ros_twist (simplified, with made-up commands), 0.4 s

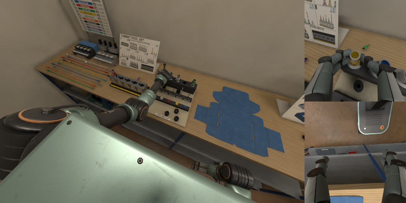R 227 -259 47, 1 0 -100, 1 100 0, 126, tips 0 -75 146, 12 74 147, -12 74 147. L 794 223 139, 78 25 -58, 30 -95 0, 19, tips 0 18 145, 12 -16 146, -12 -20 146. Base. Head 24 57. Camera 118 29 737, 50 23 -84, 41 -91 0

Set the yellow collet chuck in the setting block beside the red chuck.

right_twist: {linear: {x: 0.000, y: 0.000, z: 0.000}, angular: {x: 0.00, y: 0.00, z: 0.00}}
right_gripper: {position: 0.126}
right_thumb: {thumb_x: 0.000, thumb_y: 0.000, thumb_z: 0.000}
right_index: {index_x: 0.000, index_y: 0.000, index_z: 0.000}
right_middle: {middle_x: 0.000, middle_y: 0.000, middle_z: 0.000}
left_twist: {linear: {x: -0.002, y: 0.001, z: 0.140}, angular: {x: -0.01, y: -0.02, z: 0.00}}
left_gripper: {position: 0.004}
left_thumb: {thumb_x: 0.000, thumb_y: 0.000, thumb_z: 0.000}
left_index: {index_x: 0.000, index_y: 0.000, index_z: 0.000}
left_middle: {middle_x: 0.000, middle_y: 0.000, middle_z: 0.000}
cmd_vel: {linear: {x: 0.000, y: 0.000}, angular: {z: 0.000}}
head: {pan: 0.00, tilt: 0.00}
